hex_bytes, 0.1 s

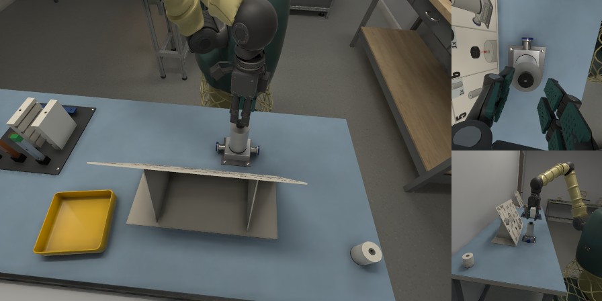R 59 447 428, 0 100 0, 32 0 95, 46. Base. Camera 1504, 2 83 56, 100 -3 0

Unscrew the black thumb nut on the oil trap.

8097FD8787FD7FC83F977800800800
